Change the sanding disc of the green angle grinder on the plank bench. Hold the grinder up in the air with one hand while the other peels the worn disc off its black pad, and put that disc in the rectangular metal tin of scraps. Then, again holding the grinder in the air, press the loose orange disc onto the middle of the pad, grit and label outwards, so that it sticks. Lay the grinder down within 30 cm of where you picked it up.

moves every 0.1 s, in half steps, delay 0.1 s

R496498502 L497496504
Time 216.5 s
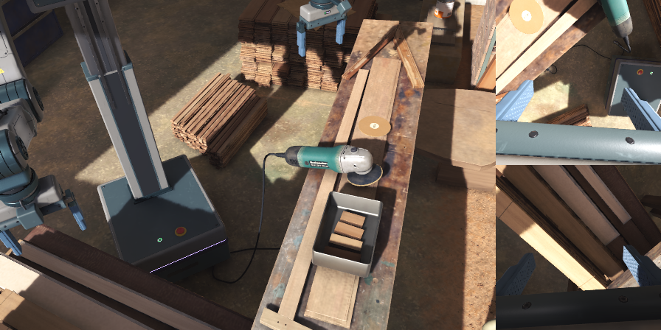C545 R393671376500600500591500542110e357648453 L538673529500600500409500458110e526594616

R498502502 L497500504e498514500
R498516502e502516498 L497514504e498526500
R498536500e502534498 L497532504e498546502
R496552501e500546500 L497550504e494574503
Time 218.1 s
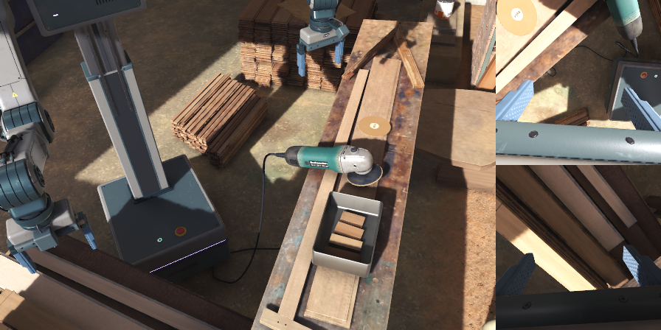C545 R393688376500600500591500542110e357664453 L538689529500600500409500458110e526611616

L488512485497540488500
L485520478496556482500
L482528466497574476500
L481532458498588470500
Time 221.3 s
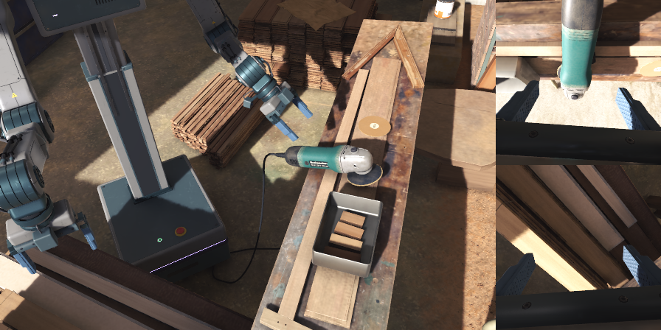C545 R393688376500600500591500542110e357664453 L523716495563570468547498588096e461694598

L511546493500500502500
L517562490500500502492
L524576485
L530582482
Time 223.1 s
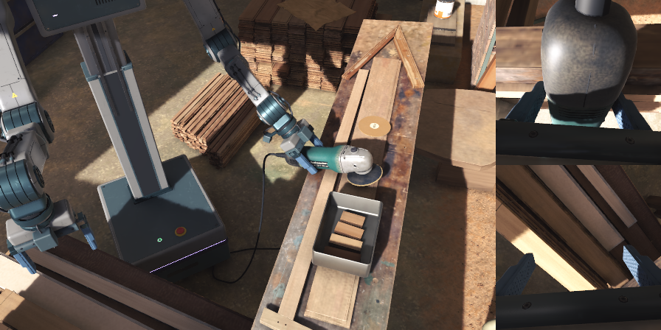C545 R393688376500600500591500542110e357664453 L536745489563571468547498588079e462696587

L498498502500500500460
L498498502498500500490
L498498502500500500490
L498498502500500500490
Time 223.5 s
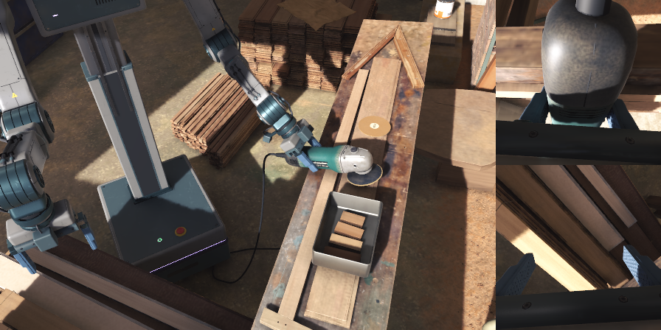C545 R393688376500600500591500542110e357664453 L536745489562571468547499588059e462696587

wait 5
L500492500
L498482500
L494466501
R500496502 L486442500
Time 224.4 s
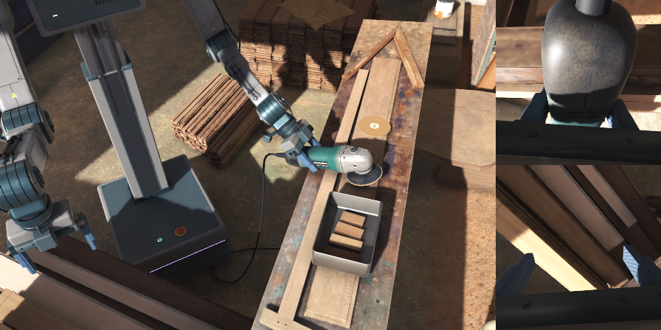C545 R393688376500600500591500542110e357664453 L536745489562571468547498588059e462696587

R506496499497500494500 L472414500
R518496496495502489500 L451396498
R535498493491502479500 L434386486494504497500
R554500497492502473496 L414382475492508503500
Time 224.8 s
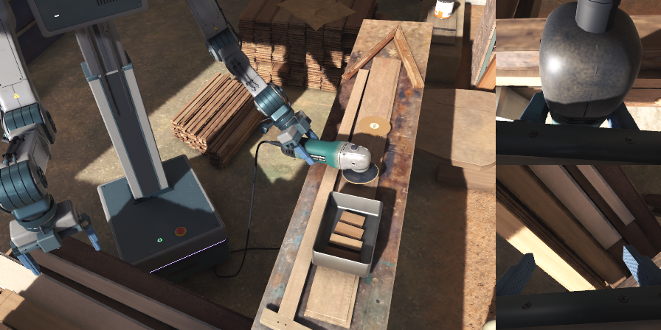C545 R396688375502600499591499542110e357664453 L532736489560574470547498588059e462696589

R569502507498504470500 L399398454490514513500
R577502518506504469495 L391414437488518520500
R575500535514504470500 L383436422487520526500
R571498549521502471500 L378444413486522530500
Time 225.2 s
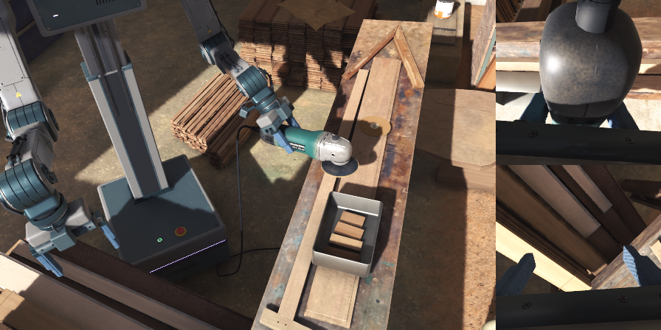C545 R408689376519598497590484540110e360665454 L515720482550579464552506585059e456698585

R564494558527502474500 L375448405484524534500
R560492563529500476500 L375446403482524535500
R558486563529500476500 L375446403482524535500
R556484563529500478496 L377446403482524535500
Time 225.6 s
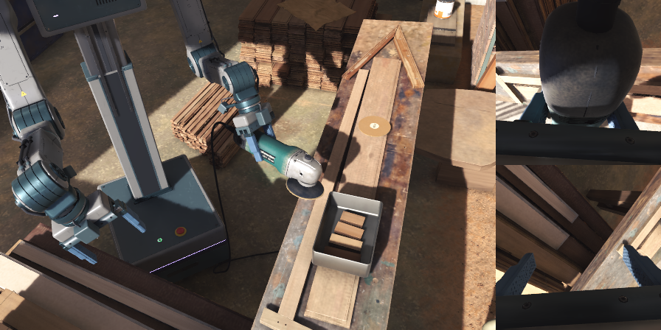C545 R421689384535593511586464535105e362665456 L494714466524585454561524576059e448700569

R554480564529500478500 L378446401482524535500
R552478564530500480500 L382446398482524537500
R551476564530498480500 L384444398480524537500
R548472562530498480500 L386444400480524537500
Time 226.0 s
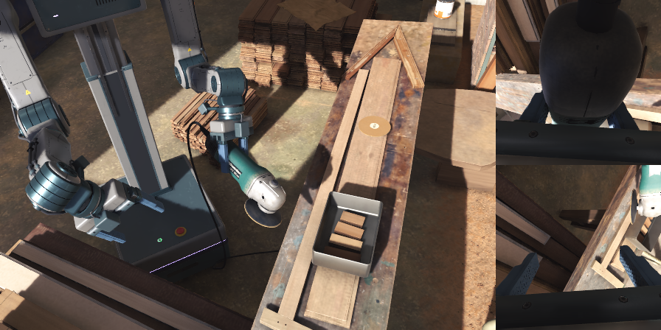C545 R431686395546584527581447527101e365665458 L473708448496584447563544564059e439698552

R542472559528498482500 L398446408482522533500
R535472552525498487500 L412450423485518528500
R523478539519498490500 L434456444487512522500
R516482528513498492500 L455464461488508516500
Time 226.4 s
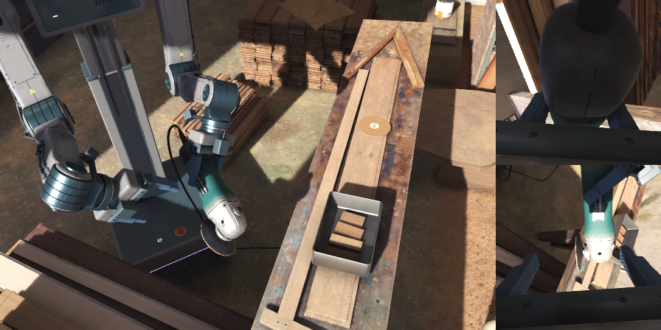C545 R440682405554573542574435517101e368665460 L455702431469577444559561552059e435694538

R508488517 L475472481
R504492512
hold
L498484502492500499500
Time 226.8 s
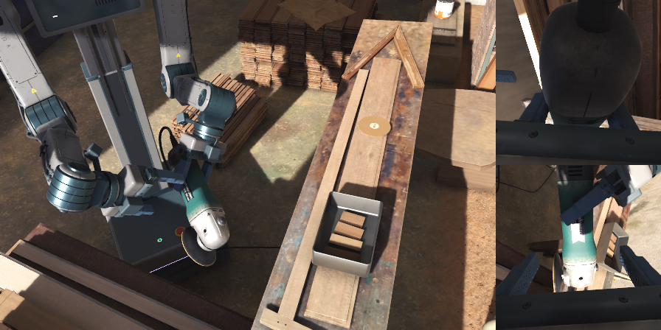C545 R442681408556568547572432513101e368665460 L449699426461573444556567548059e433692534

hold
L499486504492500497500
hold
hold
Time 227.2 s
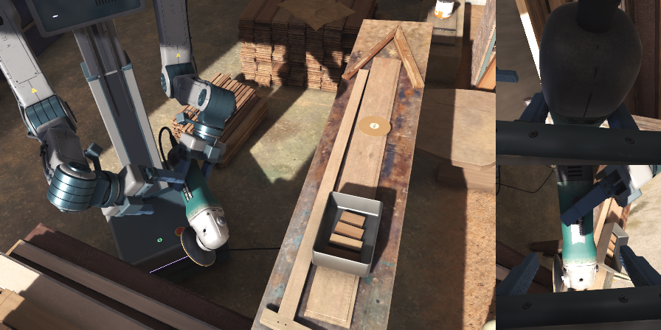C545 R442681408556568547572432514101e369665460 L449699426461572443556568547059e433692534

L499486504494500499500
hold
R497494506
R495490509
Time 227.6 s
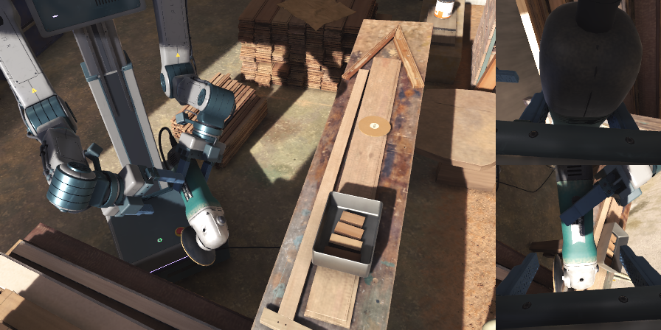C545 R442681408556568547572432514101e368665460 L449699426462572442557568547059e433693534

hold
R495492509
hold
hold
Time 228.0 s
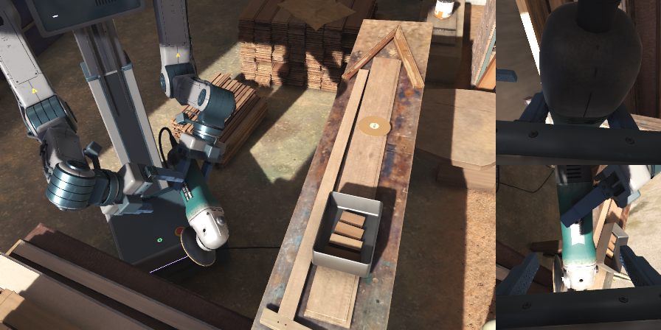C545 R442680409556568546572432514101e368666461 L449699426462572442557568547059e433693534

hold
R505504511500502500488
R516518518502502500482
R532538530
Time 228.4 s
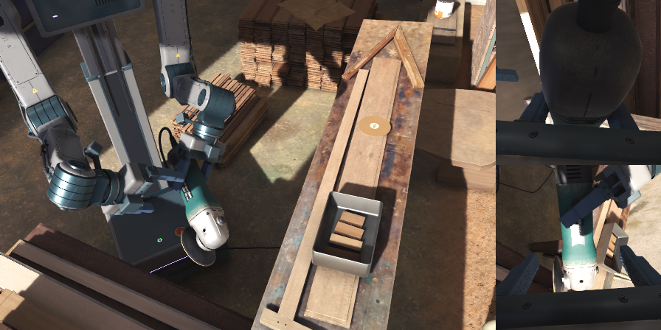C545 R443681409556568546572432513101e369666461 L449699426462572442557568547059e433693534

R545554539502502500483
R555568549
R559570553502502500500
R553564550
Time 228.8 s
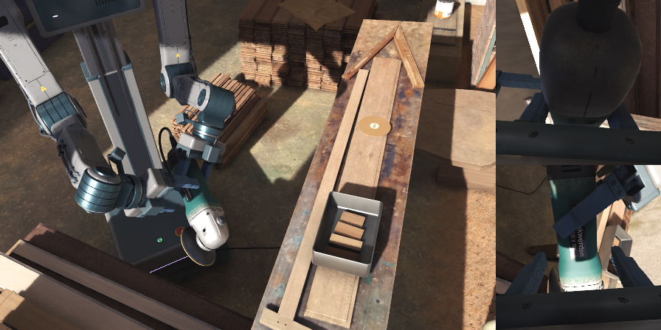C545 R451692416557568547572432511080e372668466 L449699426462572442557568547059e433693534

R542550541
R528532529
R517520520
hold
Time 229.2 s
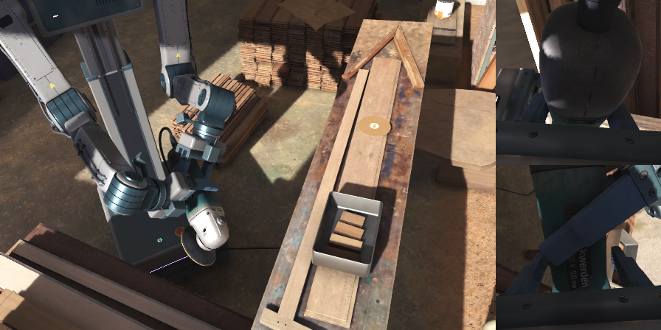C545 R459701422557567547572431511080e376669472 L449699426462572442557568547059e433693534

R501500508
hold
R497494504500500500460
R497494504500500500460
R497494504500500500460
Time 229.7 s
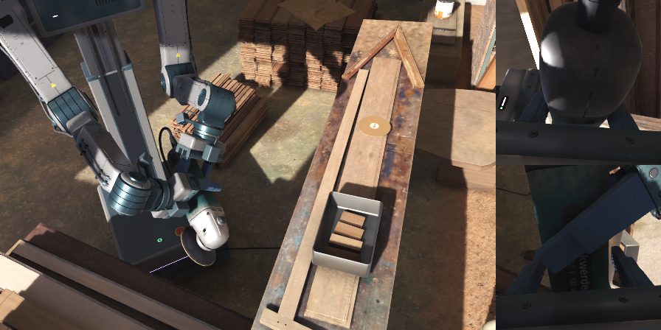C545 R460702423557567547572431510080e377669473 L449699426462572442557568547059e433693534

hold
R497494504498500500460
R497494504498500500490
R497496504500500500490
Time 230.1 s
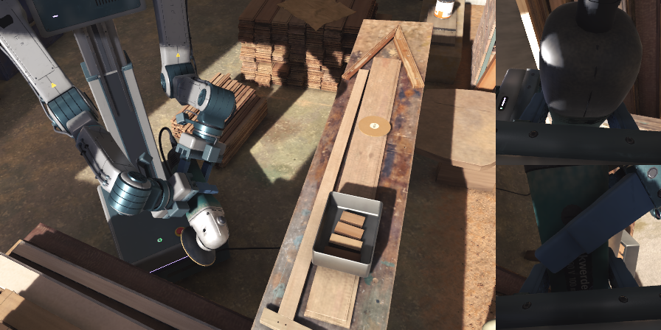C545 R460702423557567547572432511059e377669473 L449699426462572442557568547059e433693534

R497496504500500500490
hold
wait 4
L498494502498500500519
hold
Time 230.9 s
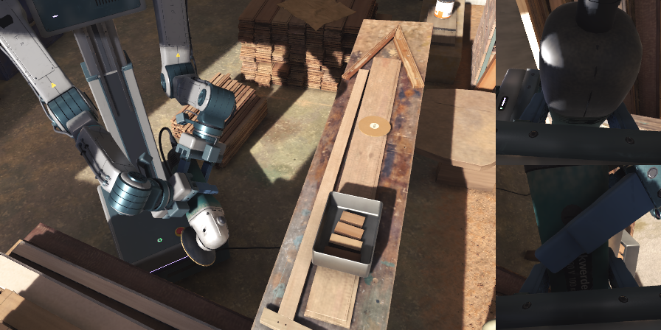C545 R460702423557567547572432510059e377669472 L449699426462572442556568547059e433693534

hold
L499494506
R496482502
hold
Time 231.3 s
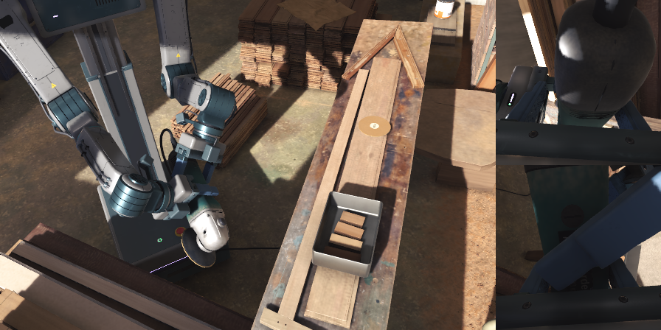C545 R460704423557567547572432510059e377670473 L448698425461571442556569546078e433692534

L502494512
L506486517
L516472532502498500532
L526456547504494503500
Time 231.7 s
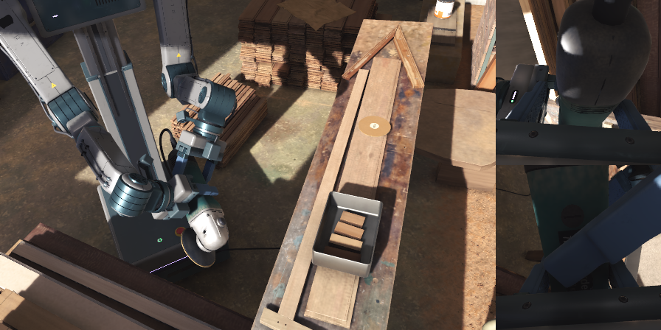C545 R460704423557567547572432510059e377670473 L449697426461571441556569546078e434693534

R498484502500502500500 L538446562509486511500
R496484501502506502500 L550442572515474522500
R496486499509516507500 L558450579523456535500
R497486494518528512500 L563464581530440549500
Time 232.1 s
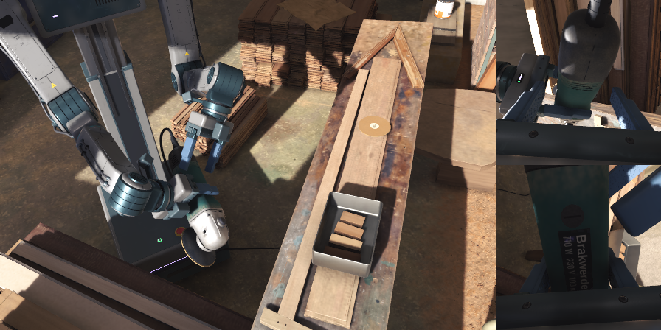C545 R460703423557567547573432509059e377670473 L456689435462572442548569554093e442694538

R497486490526542517500 L562478579538428560500
R498486486535556522500 L564484577541420565500
R496488484543564523500 L560488575543418569500
R496488484547568524500 L555490570543416569500
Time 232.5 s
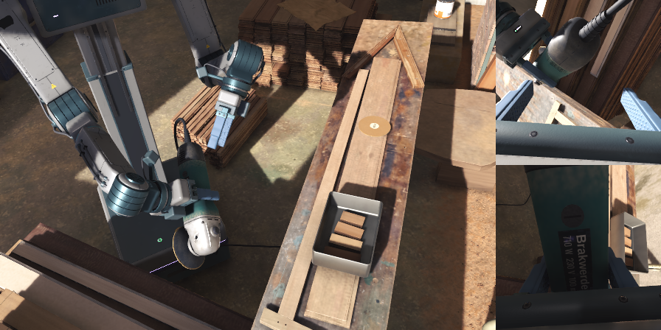C545 R460703421561566543578441480059e376671474 L468684449462571441496562578110e461695552

R496488484551570522500 L539492555541418569500
R496488482553572521500 L516494534541420567500
R495488480555570519500 L489498509541422565500
R494488481557570517500 L462500487540424563500
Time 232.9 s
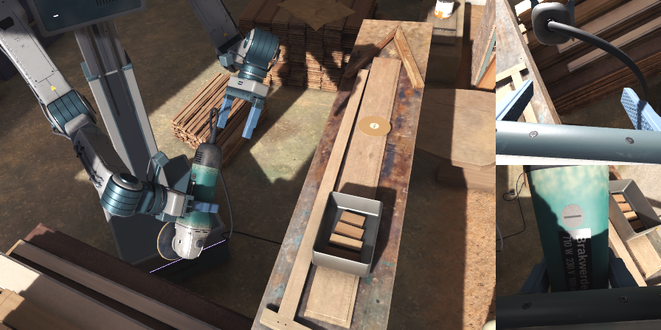C545 R461703418569564534565466432059e374674476 L476683459462570440436527572110e474692566

R493486479558570515500 L444504469538424564500
R494488481558568513500 L434504460536426564500
R496488482560566511500 L437504462536430560500
R496486484562566508500 L443504467531438553500
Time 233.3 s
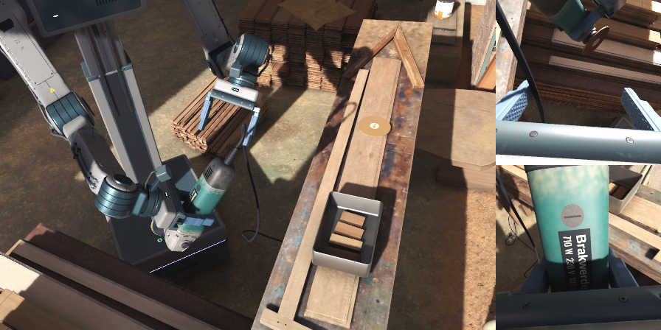C545 R461704414576561525529503404059e371677478 L469685454462570439408481535110e464695560

R496484484565568506500 L455502476526450543500
R496488484565566504500 L465500482518464530500
R496486484561560502500 L477498491510478519500
R496488486555552501500
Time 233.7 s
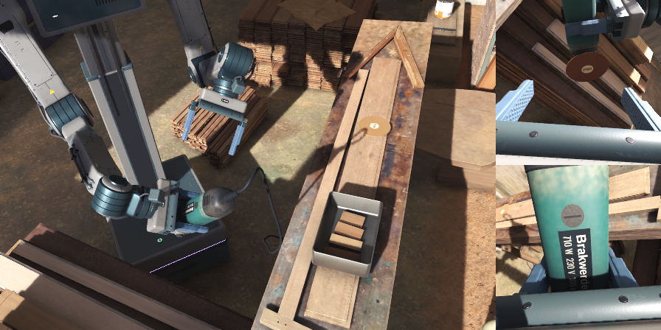C545 R461703410582556515487542410059e369679480 L461686448463569439413451498110e451697552

R495488491544542500500
R495488495532530498500 L497494504500500500500
R496486497520518497500
hold
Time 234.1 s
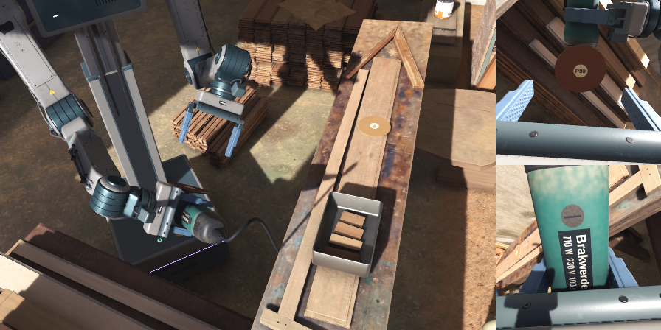C545 R461704407584553507464566434059e368681482 L459686447463569438415448493110e449697551

R494486503504504499500
hold
hold
hold
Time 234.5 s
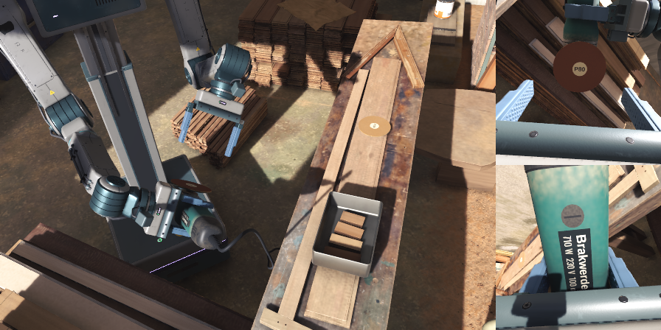C545 R461703407585553506462569438059e368681482 L459686447463569439415448493110e449697551

L497496504
hold
R494488503 L495496507
hold
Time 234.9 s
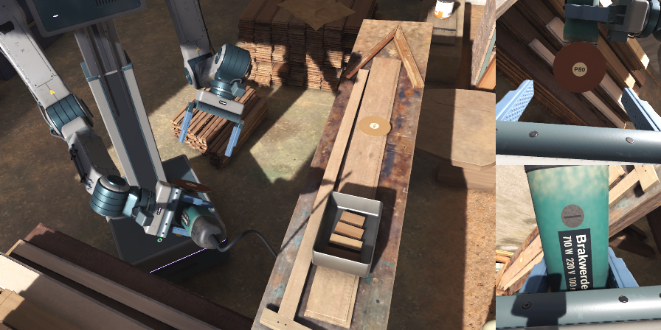C545 R461703407585553506462569438059e368681482 L459686447463569438415448493110e449697551

hold
hold
hold
hold
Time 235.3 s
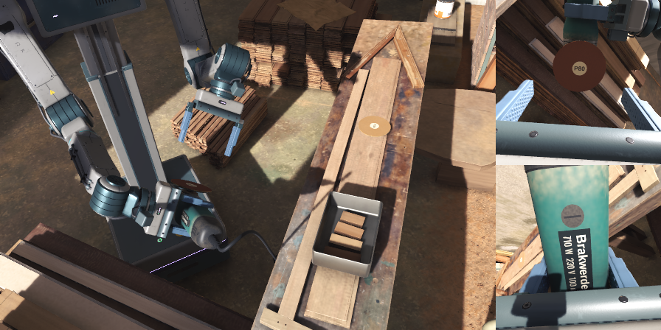C545 R461703407585553506462569438059e368681482 L459686448463569438415448493110e449697551

hold
hold
hold
hold
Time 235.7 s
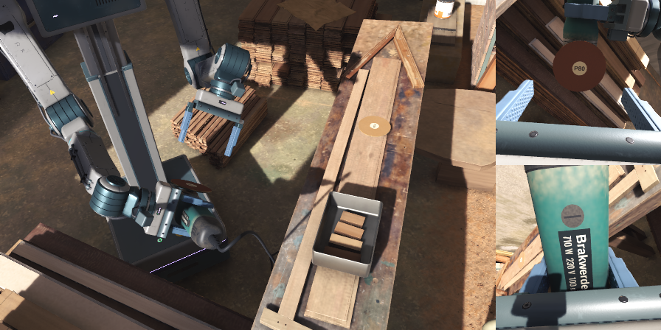C545 R461703407585553506462569438059e368681482 L459686448463569439415448493110e449697551

hold
hold
hold
hold
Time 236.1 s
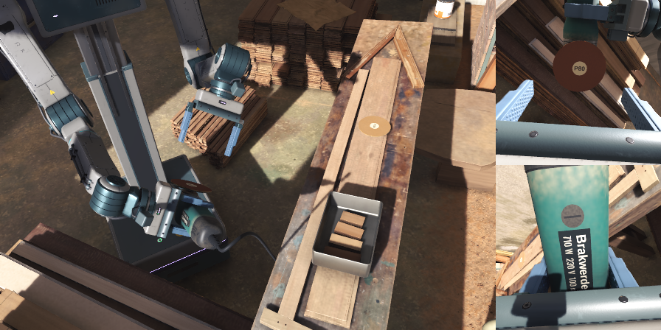C545 R461703407585553506462569438059e368681482 L459686448463569439415448493110e449697551

hold
hold
hold
hold
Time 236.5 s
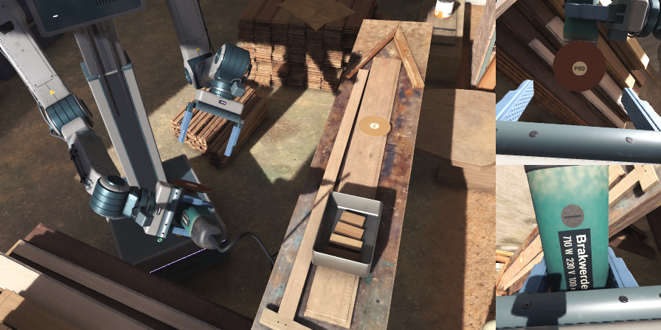C545 R461703407585553506462569438059e368681482 L459686448463569439415448493110e449697551

hold
hold
hold
hold
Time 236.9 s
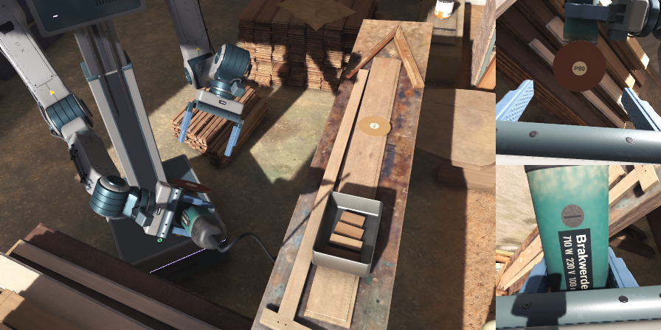C545 R461703407585553506462569438059e368681482 L459686448463569439415448493110e449697551

L492502497500498500500
L484514488
L474530473502496500500
L465544462502496498500
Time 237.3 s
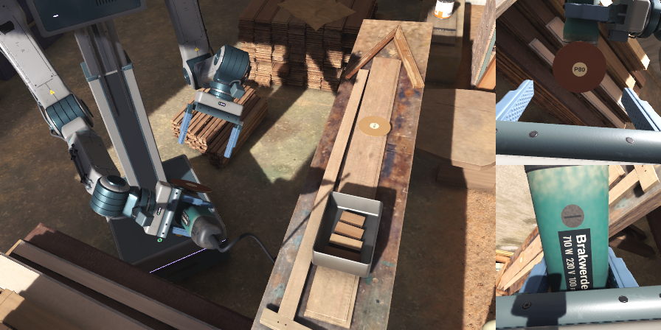C545 R461703407585553506462569438059e368681482 L458687447463569438415448492110e447697551

L460552453502496498500
L459554451502496498500
L466548458
L474538467
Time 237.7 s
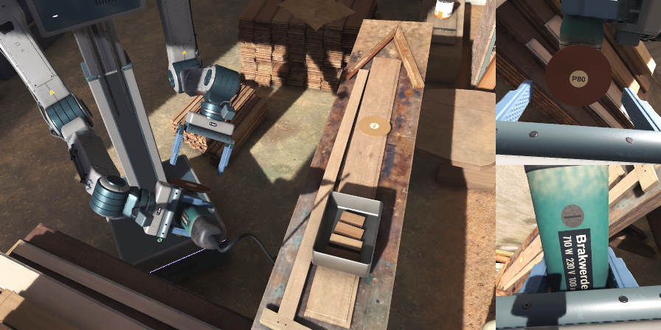C545 R461703407585553506462569438059e368681482 L452697438465571439415449490110e435697546

L483526478500498500500
L488514487
L493506495
hold
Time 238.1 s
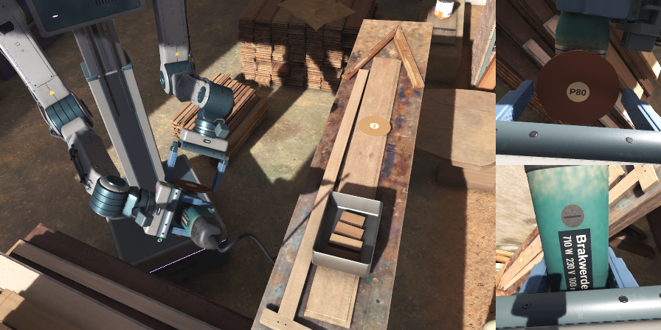C545 R461703407585553506462569438059e368681482 L449703433466571439415449488110e430696543

L496496502
hold
L497494504500500500460
L497496504500500500460
L497496504500500500460
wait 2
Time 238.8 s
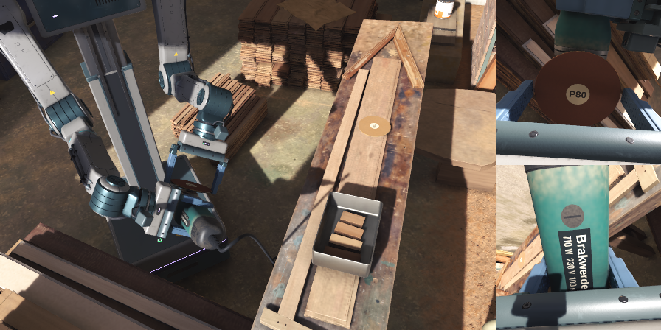C545 R461703407585553506462569438059e368681482 L449704432466571439415449488110e430696543

hold
hold
L499494504498500498490
L499494504498500498490
L497494504500500500490
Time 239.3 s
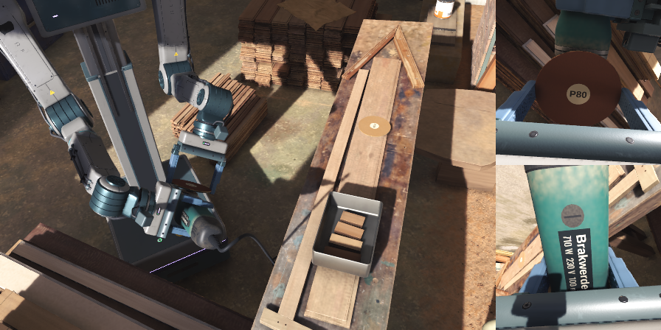C545 R461703407585553506462569438059e368681482 L449704432466571438415449488100e430696543

L497494504500500500500
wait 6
L499494504
hold
hold
L499492506
L499490508
L502486512
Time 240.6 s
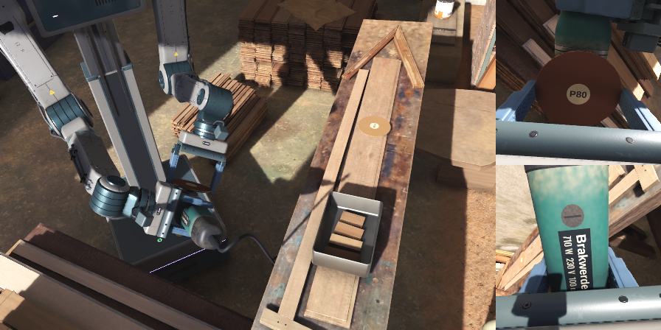C545 R461703407585553506462569438059e368681482 L449704432466571439415449488100e430696543

L502482514
L504480516
L504478518
L505478520
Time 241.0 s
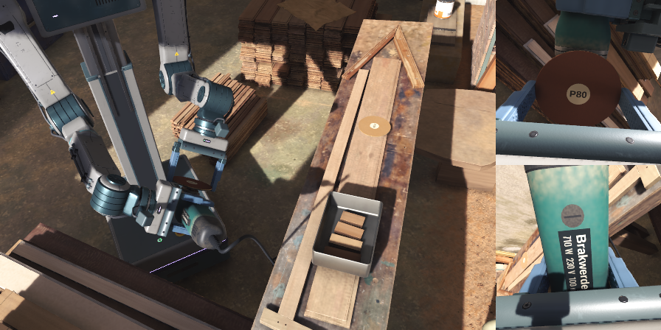C545 R461703408585553507461570440059e368681482 L449702433466571439415449488100e430696543

L504482518
L502486514
L501488510
hold
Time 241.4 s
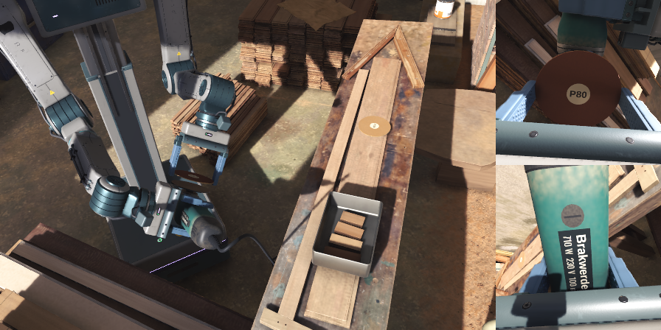C545 R461703407585553506462569438059e368681482 L451700436466571439415449488100e432696544

hold
hold
L503490512
L514486518
L534482526500498498500
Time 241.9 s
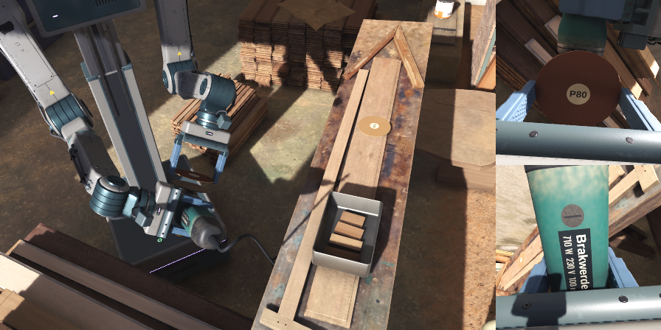C545 R461703407585553506462569438059e368681482 L451699436466571439415449488100e433696545

L554482527503494496500
L579486520505486491500
L602496509508478487500
L620512493512470480500
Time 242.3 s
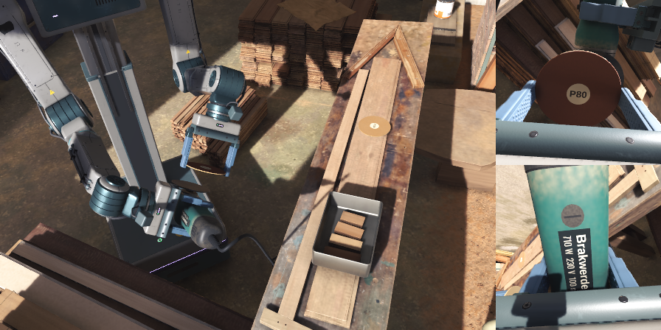C545 R461703407585553506462569438059e368681482 L460697440470573439414451484100e442697547

L634524479515462476500
L641532470515456472500
L643532466514454470500
L645532465512454470500
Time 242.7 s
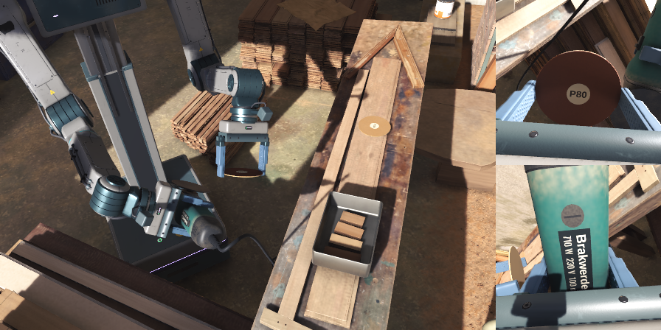C545 R461703407585553506462569438059e368681482 L484701436492580441415464462100e453694544

L645532465510454470500
L645532467508454469500
L643532468508454469500
L635534469506456469500
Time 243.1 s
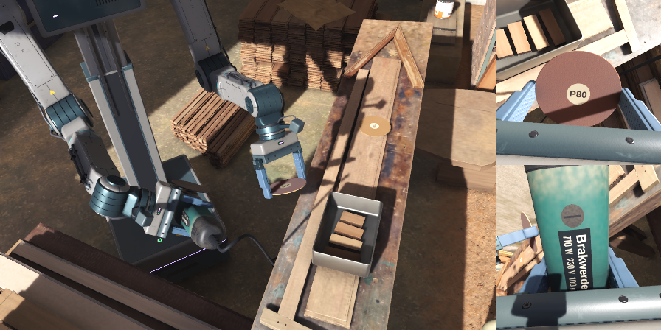C545 R461703407585553506462569438059e368681482 L510708430522583449424482437100e460689536

L625536470504460471500
L604544475503470475500
L584550477502478482500
L558560483500486488500
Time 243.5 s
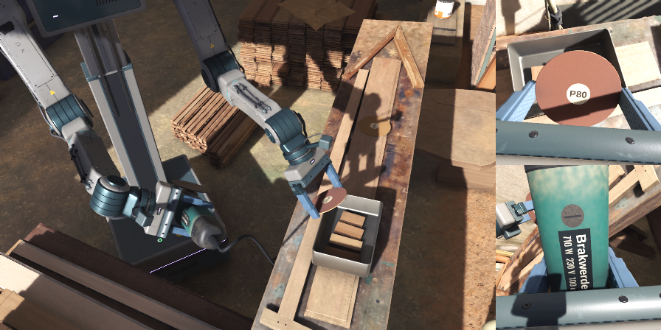C545 R461703407585553506462569438059e368681482 L534716423548579461440497420100e466682526

L538566485
L523566487
L513556490
L507540493500500500500
